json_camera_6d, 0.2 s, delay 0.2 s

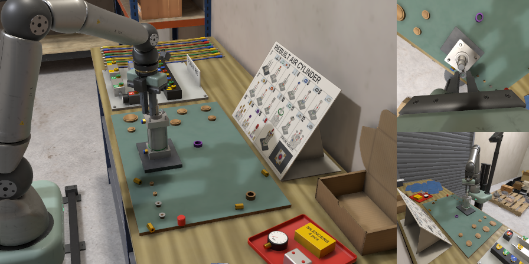R -146 -64 1373, 0 87 49, 87 24 -43, 16. Base. Camera 1667, -1 -87 -49
{"arm": {"position": [-0.146, -0.064, 1.373], "rotation": [0.495, -0.425, 0.758, 0.869, 0.239, -0.433], "gripper": 0.016}, "base": [0.000, 0.000, 0.000]}

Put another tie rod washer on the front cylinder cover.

{"arm": {"position": [-0.146, -0.055, 1.378], "rotation": [0.495, -0.425, 0.758, 0.869, 0.239, -0.433], "gripper": 0.013}, "base": [0.000, 0.000, 0.000]}
